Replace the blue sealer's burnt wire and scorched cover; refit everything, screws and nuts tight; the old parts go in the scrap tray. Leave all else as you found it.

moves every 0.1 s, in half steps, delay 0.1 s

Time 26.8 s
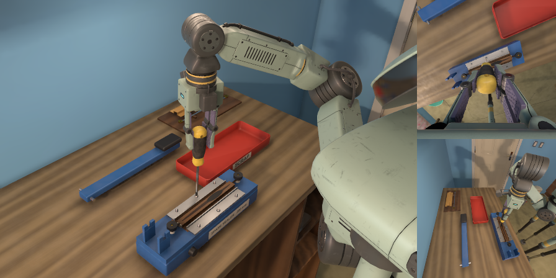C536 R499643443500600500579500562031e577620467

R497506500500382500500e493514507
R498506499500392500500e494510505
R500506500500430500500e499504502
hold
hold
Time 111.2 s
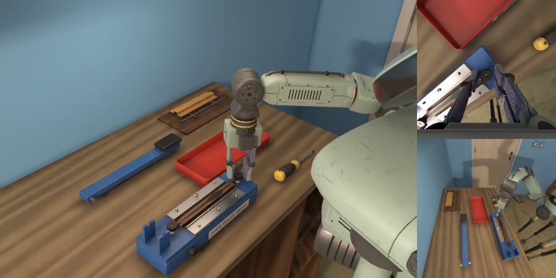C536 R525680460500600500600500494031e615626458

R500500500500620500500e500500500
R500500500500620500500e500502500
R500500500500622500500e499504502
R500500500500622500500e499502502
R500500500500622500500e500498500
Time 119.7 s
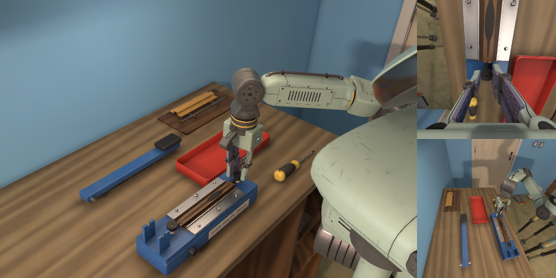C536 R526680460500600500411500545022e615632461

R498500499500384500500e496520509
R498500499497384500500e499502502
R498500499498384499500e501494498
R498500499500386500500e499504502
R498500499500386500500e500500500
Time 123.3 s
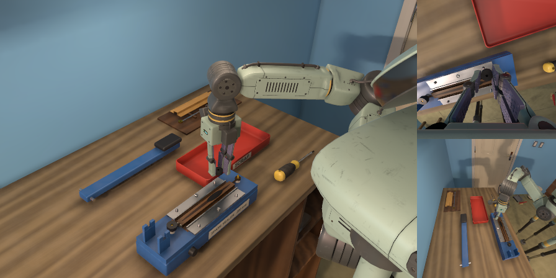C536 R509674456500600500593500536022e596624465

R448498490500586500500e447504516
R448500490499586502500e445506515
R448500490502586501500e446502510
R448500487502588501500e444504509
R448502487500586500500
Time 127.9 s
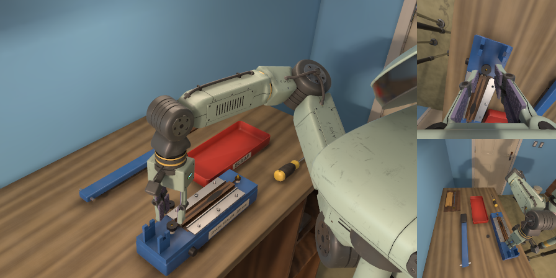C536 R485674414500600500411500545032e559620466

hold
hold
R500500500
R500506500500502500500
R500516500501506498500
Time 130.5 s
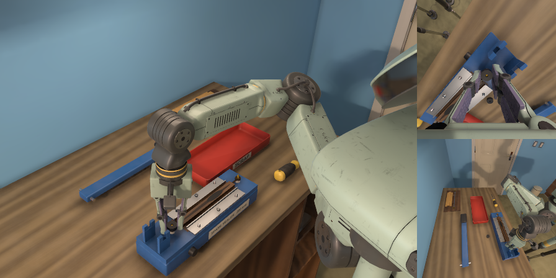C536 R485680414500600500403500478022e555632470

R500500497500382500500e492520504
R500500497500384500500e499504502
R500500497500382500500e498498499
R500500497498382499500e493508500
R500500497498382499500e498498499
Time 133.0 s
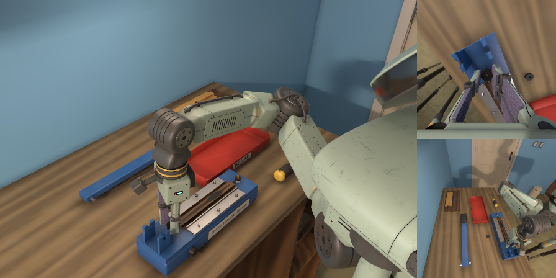C536 R485680414500600500462500592022e552641471

R498500499500550500510e508474496
R498500499500600500500
R500500500500622500500e517450490
R500500500500620500500e520448490
R502500501500622500500e522444486
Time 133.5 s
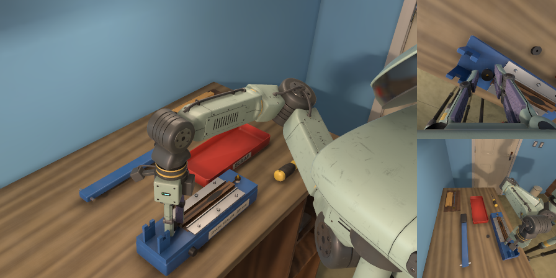C536 R485680414500600500540500592032e555631469

R500500500500622500500e516464492
R500500500500620500500e508482496
R500500500499620502500e500502500
R500500500499620502500e503498500
R500500500500622500500e499502502
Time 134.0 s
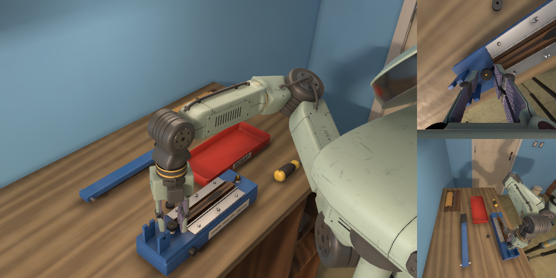C536 R485680414499600500600501503032e557626468

R500498500500620500500e497502500
R498500499500620500500e498498499
R500500500500620500500e498500499
R500500500500620500500e501496498
R500500500500622500500e502500501
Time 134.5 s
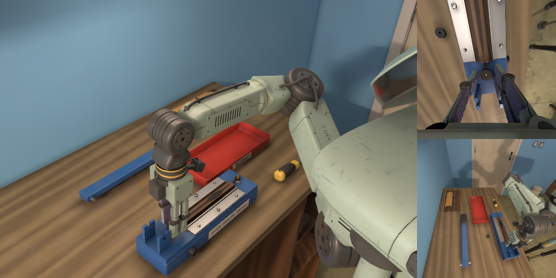C536 R485680414500600500547500412032e557625468

R500500500500622500500e497512505
R500500500500620500500e499504502
R499500502500622500500e502500501
R500500500500620500500e503496500
R500500500500618500500e502500501
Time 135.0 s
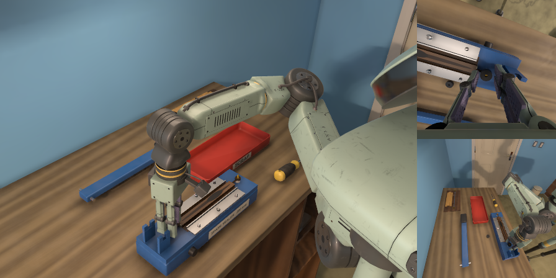C536 R485680414500600500440500420032e557626468

R500500500500618500500e502502501
R500500500500620500500e502500501
R500500500500622500500e500504503
R500500500500602500487e502500501
R500500500500522500500
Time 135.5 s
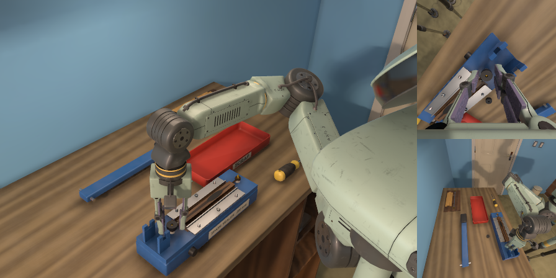C536 R485680414500600500401500514032e557626468

R500500500500432500500
R500500500500388500500
R500500500500380500500e485546511
R498500499500380500500e495514504
R498500499500378500500e499504502
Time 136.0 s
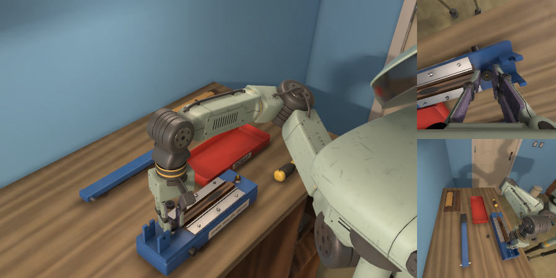C536 R485680414500600500427501431022e554635470

R498500499500382500500e500498500
R498500499500380500500e500500500
R498500499500380500500e500500500
R500500497498380499500e501494498
R498500496498382499500e502498501
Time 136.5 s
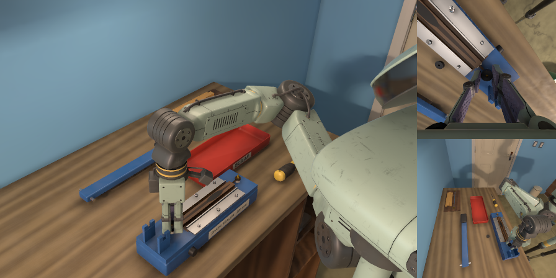C536 R485680415500600501530501405022e554635470

R498500496500380500500e499504502
R500502497499382502500e500504500
R501502496498378499500e503494500
R501500496498380499500e497506500
R501500496498380499500e500500500
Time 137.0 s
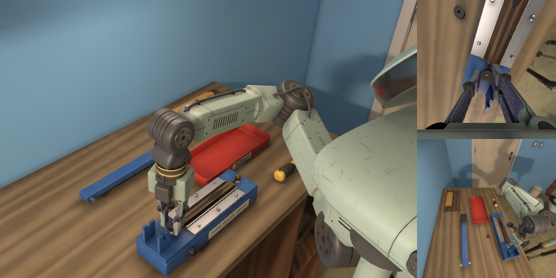C536 R485680414500600501599500486022e554635470

R501500496498380499500e502500501
R502500497500378500500e503496500
R502500497500380500500e499506502
R502500497498382499500e500500500
R501500498498380499500e497506500
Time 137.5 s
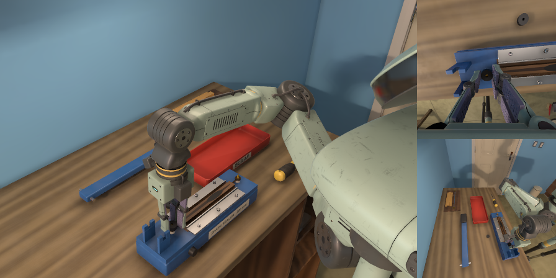C536 R485680414499600500556500583022e554635470

R501500498500380500500e500500500
R501500498500380500500e494512501
R501500498500388500500
R501500498500430500500e486528502
R500502500500474500500
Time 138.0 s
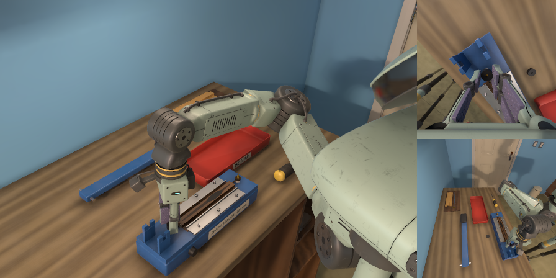C536 R485680414500600500464500593022e552640471

hold
hold
R500502500500550500510e510476497
R500502500500600500500
R500500500500620500500e519450491
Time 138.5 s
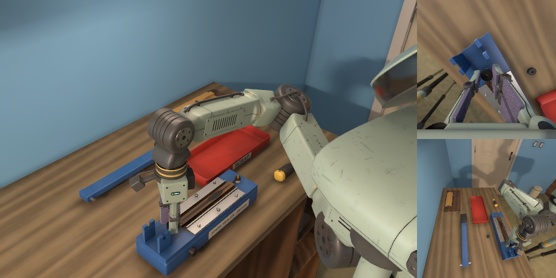C536 R485680414500600500496500600026e553636471

R500498500500620500500e521444488
R500500500500620500500e522444486
R500500500500622500500e513468492
R500500500499622502500e508484496
R500500500499618502500e502502501
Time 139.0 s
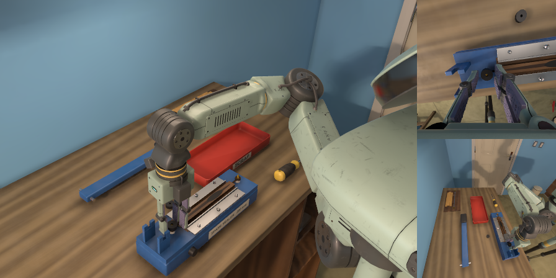C536 R485680414500600500589500546032e557626468

R500500500500620500500e501496498
R500500500500620500500e498500499
R500498500500620500500e496510502
R500500500500620500500e499502502
R500500500500622500500e497502500
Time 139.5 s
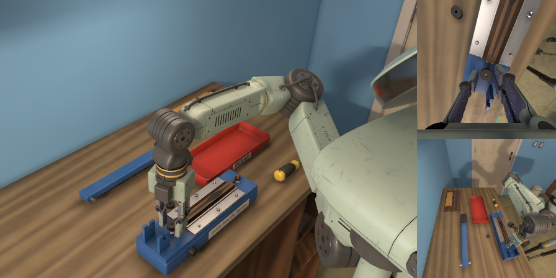C536 R485680414500600500580500440032e557626468

R500500500500620500500e500498500
R500500500500620500500e500500500
R500500500500622500500e500500500
R500500500500622500500e501496498
R500500500500622500500e499504502
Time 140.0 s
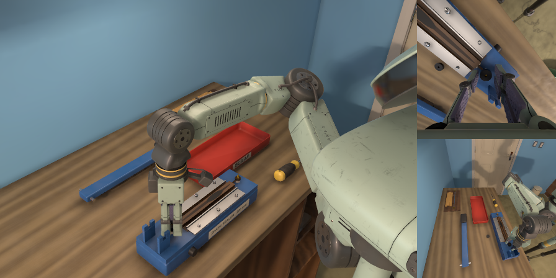C536 R485680414500600500481500402032e557626468

R500500500500620500500e498498499
R500500500500620500500e500500500
R500500500500622500500e500500500
R500500500499618502500e503498500
R500500500500620500500e502502501
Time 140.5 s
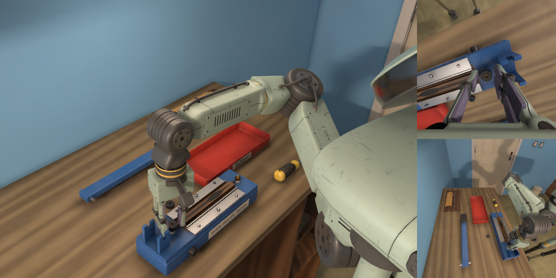C536 R485680414500600500403500474032e557626468

R500500500500604500487e500500500
R500500500500522500500
R500500500500432500500
R500500500500388500500
R500500500500380500500e479550509
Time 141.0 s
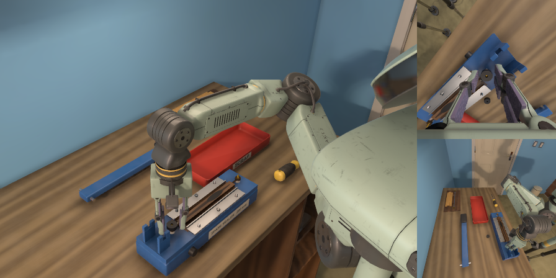C536 R485680414500600500405500469032e555633470

R500500500500382500500e493516503
R500500500500378500500e500500500
R497500500500382500500e501492498
R498500499500378500500e496502499
R498500499500380500500e498498499
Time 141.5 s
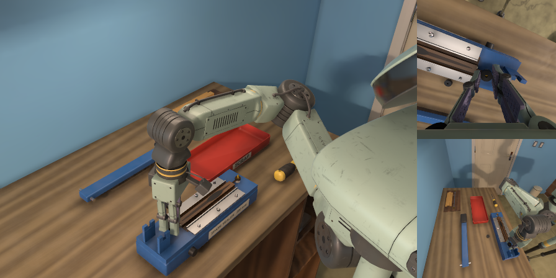C536 R485680414500600500485500401022e554635470

R498500499500380500500e501492498
R498500499500380500500e500500500
R497500498499378502500e500500500
R498500496499380502500e497506500
R498500496500380500500e501492498
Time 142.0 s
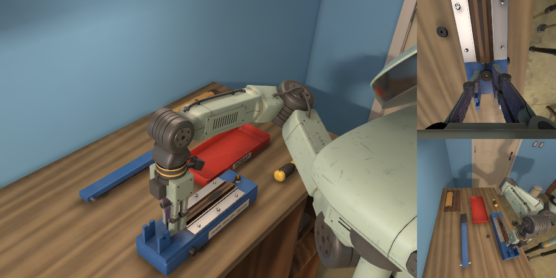C536 R485680415500600500582500443022e554635470

R498500496500378500500e497504500
R501500496497378500500e503498500
R501500496497380500500e499508502
R501500496500378500500e500500500
R501500496500380500500e497504500
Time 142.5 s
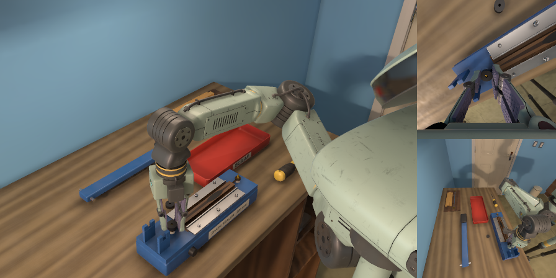C536 R485680415500600501586500551022e554635470

R501500496498382499500e500500500
R502500497498382499500e496506499
R502500497498378499500e498500499
R502500497498380499500e496510502
R502500497500388500500
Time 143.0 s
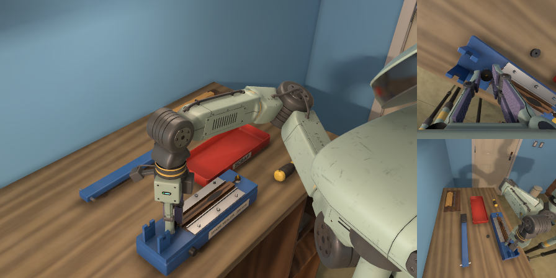C536 R485680414500600500493500600022e553637471

R502500497500428500500
R501500498498472499500
hold
hold
R503500500500552500509e512472497
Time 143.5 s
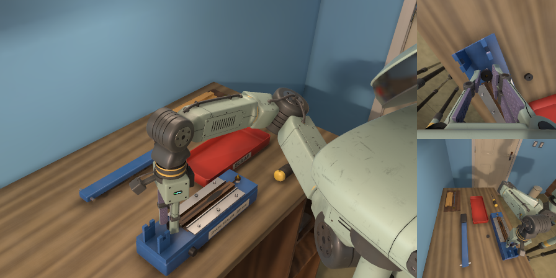C536 R485680414500600500461500592022e551641471

R503500500500602500500e520452492
R501500498500618500500e520446490
R500500500500620500500
R500500500500620500500e519448487
R500500500499620502500e514466490
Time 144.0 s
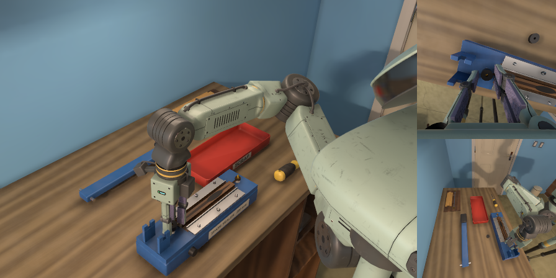C536 R485680414500600500560500580031e556628468

R500498500499618502500e506484495
R500500500498620499500e500500500
R500500500498618499500e497504500
R500500500500618500500e499504502
R500500500502620501500e497504500
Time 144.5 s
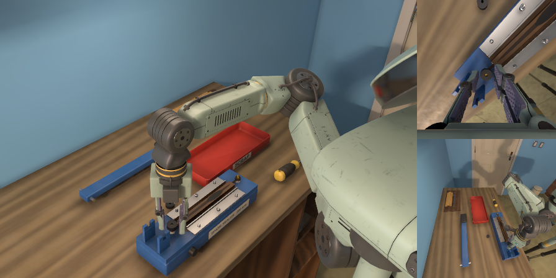C536 R485680414500600500598500481031e557626468

R500500500500620500500e501496498
R500500500500620500500e500500500
R500500500500622500500e500498500
R500500500500620500500e500498500
R500500500500620500500e499502502
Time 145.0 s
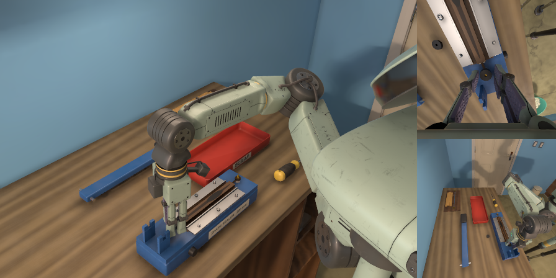C536 R485680414500600500526500403031e557626468

R500500500500620500500e503496500
R500500500500620500500e500500500
R500500500500620500500e501496498
R500500500500620500500e499504502
R500500500500618500500e502502501
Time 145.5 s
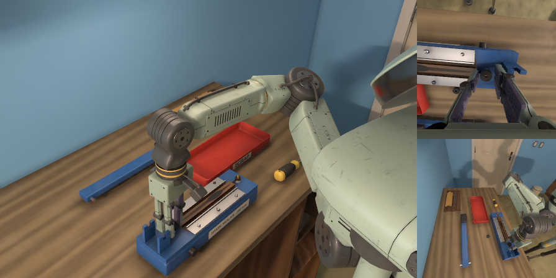C536 R485680414500600500424501436031e557626468

R500500500499618502500e503498500
R500500500500622500500e502500501
R500500500500604500488e500500500
R500500500500520500500
R500500500500430500500
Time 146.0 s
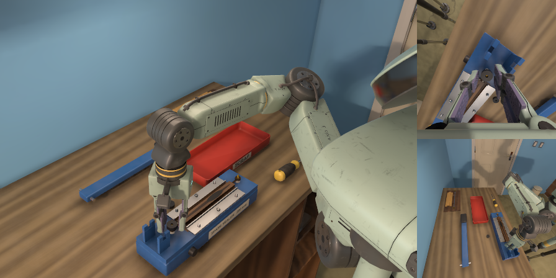C536 R485680414500600500401500510028e557627468

R500500500500390500500
R500500500500382500500e483544510
R500500497500376500500e495514504
R500500497500378500500e494510501
R500500497500378500500e497504500
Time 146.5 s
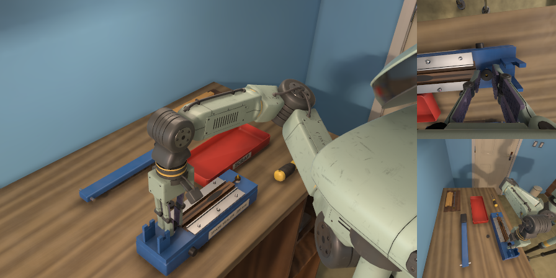C536 R485680414500600501443500418022e554635470

R500500497498376499500e500498500
R500500497498378499500e501494498
R500500497500378500500e497504500
R500500497500378500500e499504502
R500500497500380500500e501494498
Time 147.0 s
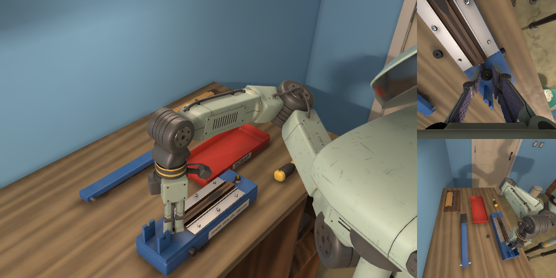C536 R485680414500600500549500413022e553635470

R501500498500378500500e500502500
R501500498500380500500e500500500
R501500498500378500500e502502501
R501500498500380500500e501496498
R501500498500380500500e496506499
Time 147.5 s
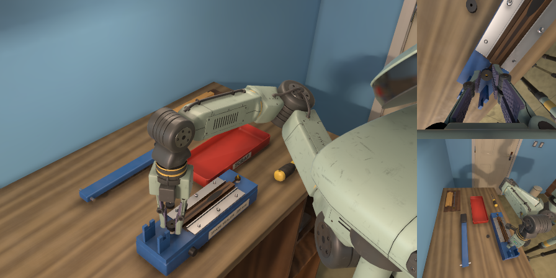C536 R485680414499600500600500507022e554635470

R501500498500380500500e498500499
R501500498500380500500e500500500
R501500498500376500500e502490497
R500500500500380500500e496506499
R500500500500380500500e498502499
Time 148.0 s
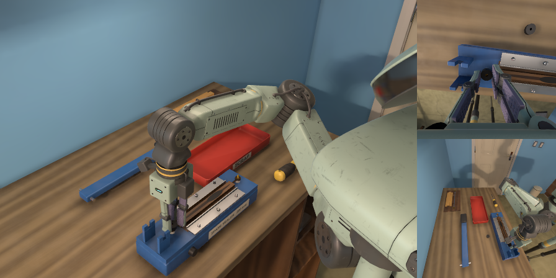C536 R485680414500600500537500593022e554636470

R498500499500378500500e492514501
R498500499500388500500e489526505
R498500499500430500500
hold
R500500497500496500500
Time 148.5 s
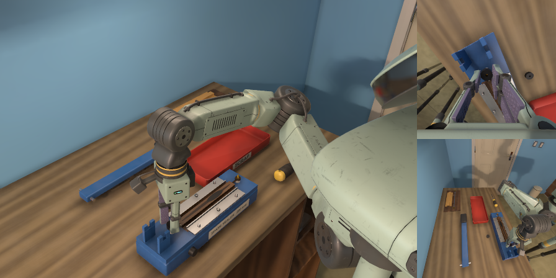C536 R485679414500600500462500592022e552640471

hold
R498500499500508500510
R498500499500548500509
R498500499500592500500e513464495
R500500500500612500500
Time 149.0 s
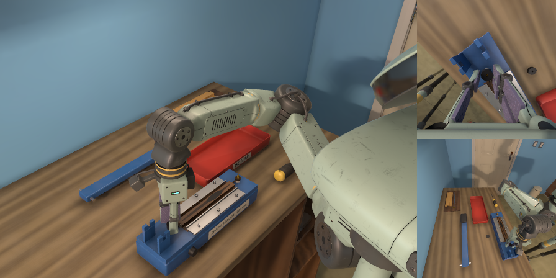C536 R485680414500600500495500600032e553636470

R502500501500616500500e521452491
R500500500500614500500e522446486
R500500500500616500500
R500500500500614500500e508482496
R500500500500616500500e500504503
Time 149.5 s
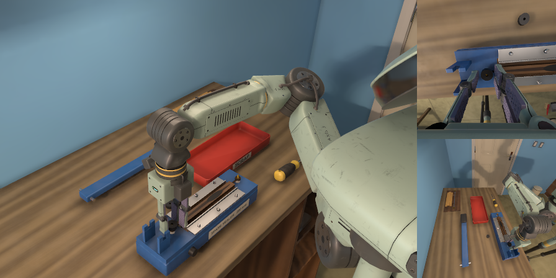C536 R485680414500600500585500552031e557625468

R500500500500614500500e500500500
R500500500500614500500e499504502
R500500500500616500500e500498500
R500500500500616500500e499504502
R500500500500614500500e502502501
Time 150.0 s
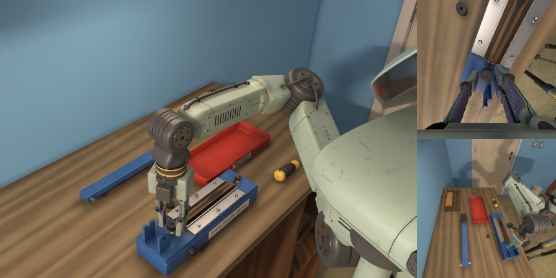C536 R485680414500600500587500450031e557626468

R500500500500614500500e500500500
R500500500500614500500e497504500
R500500500500616500500e498498499
R500500500500614500500e497504500
R500500500500616500500e498500499
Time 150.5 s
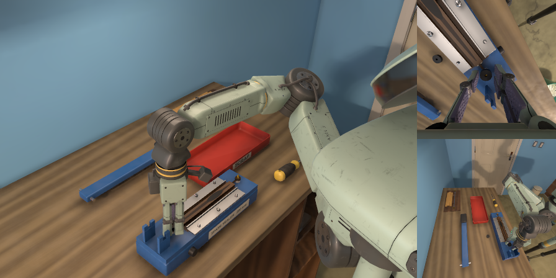C536 R485680414500600500498500400031e557626468

R500500500500614500500e498502499
R500498500500614500500e502492497
R500500500500614500500e501496498
R500500500500614500500e499504502
R500500500500612500500e500498500
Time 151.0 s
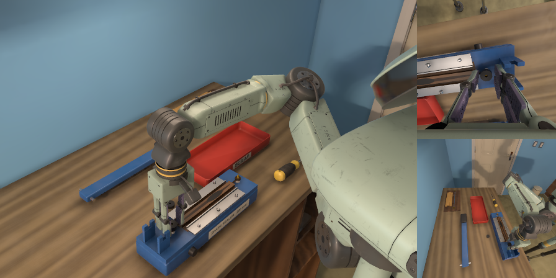C536 R485680414500600500412500453031e557626468

R500500500500616500500e499504502
R500500500500616500500
R500500500500608500500
R500500500500568500500
R500500500499524502500
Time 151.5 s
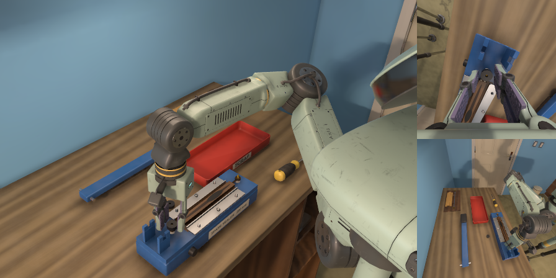C536 R485680414500600500410500543031e558621466

hold
hold
R500500500500498500488
hold
hold
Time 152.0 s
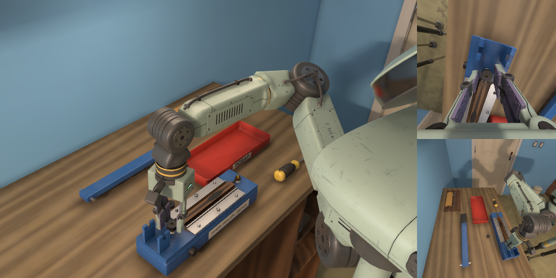C536 R485680414500600500410500544024e559621466

hold
hold
hold
R501500498500492500500
R501500498500454500500
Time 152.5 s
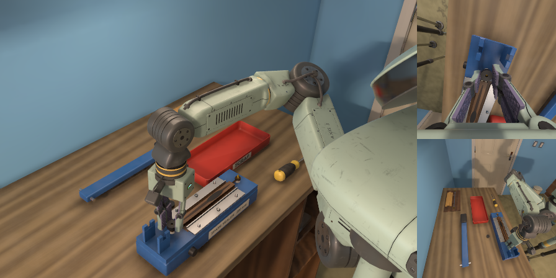C536 R485680414500600500409500542023e559622466

R501500498500410500500
R500500497500388500500
R500500497500386500500e476552513
R500500497498386499500
R500500497498382499500e492518504
